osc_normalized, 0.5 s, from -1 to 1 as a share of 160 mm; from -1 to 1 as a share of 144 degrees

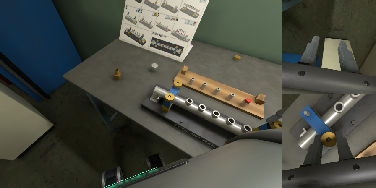R 110 -388 110, -7 38 -92, 99 17 0, 26. L 362 332 216, 8 6 -99, -56 83 0, 37. Base. Head -17 54. Camera 110 -22 389, 57 -18 -80, -30 -95 0

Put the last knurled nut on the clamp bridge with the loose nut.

[-0.002, -0.001, -0.005, 0.000, 0.000, 0.000, 0.28, 0.000, 0.000, 0.000, 0.000, 0.000, 0.000, 0.32, 0.000, 0.000, 0.000, 0.000, 0.000]
